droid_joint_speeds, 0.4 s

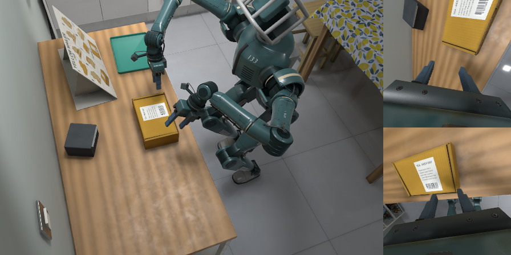R joints 126 19 -123 84 -45 64 49, 507 -44 958, 4 26 -96, -2 -96 -26, 48. L joints 116 54 -99 115 -101 77 -28, 508 208 992, 56 -3 -83, -83 3 -56, 60. Torso joints 274. Base. Camera 769 920 2120, -24 -50 -83, -94 34 6

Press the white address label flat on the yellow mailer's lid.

[0.16, 0.36, -0.01, 0.08, -0.01, 0.24, -0.19, 0.45, 0.00, 0.00, 0.00, 0.00, 0.00, 0.00, 0.00, 0.45, 0.001, 0.000, 0.000, 0.000]
